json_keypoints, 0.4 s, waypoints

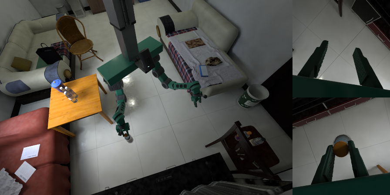R 376 -441 827, 34 -19 -92, -48 -88 1, 30. L 608 283 825, 39 3 -92, 7 -100 0, 57. Base. Camera 794 -409 1990, -44 27 -86, 64 76 -9
{"right": {"points": [335.4, -418.5, 937.7, 387.9, -419.4, 826.9, 363.9, -463.4, 827.3]}, "left": {"points": [560.7, 278.9, 935.6, 610.7, 244.0, 825.3, 605.1, 321.2, 825.5]}, "base": [0.0, 0.0, 0.000]}

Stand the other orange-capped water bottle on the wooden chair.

{"right": {"points": [335.1, -416.9, 939.0, 380.6, -430.8, 828.4, 371.0, -448.4, 828.5]}, "left": {"points": [561.1, 280.2, 936.1, 611.0, 245.5, 825.6, 605.4, 322.7, 826.0]}, "base": [105.8, 70.6, 0.259]}
